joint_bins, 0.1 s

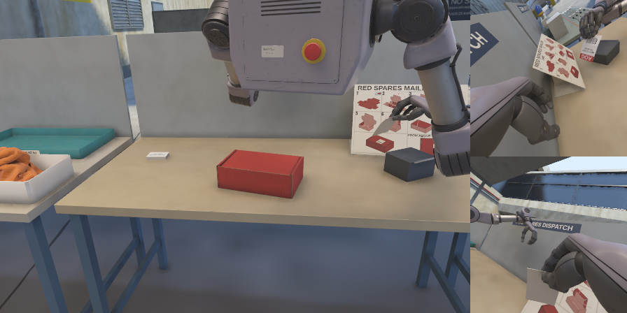R joints 9 22 77 -69 68 103, 504 -181 199, 20 78 -59, 48 45 75, 0, tips 15 41 123, 21 51 124, 5 54 125, -12 56 121, -29 50 109. L joints 42 13 79 -139 98 133, 600 179 262, -1 2 -100, -59 81 2, 31, tips 15 -24 125, 22 -69 125, 5 -70 125, -13 -70 122, -33 -71 109. Torso joints 505. Base. Camera -769 -251 520, 81 46 -37, 48 -88 -4

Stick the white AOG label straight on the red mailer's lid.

133 118 125 117 125 129 0 128 128 128 128 128 128 128 128 128 128 128 128 128 128 128 128 128 128 128 128 128 82 128 128 128 128 128 128 128 128 128 128 128 128 128 128 128 128 128 128 128
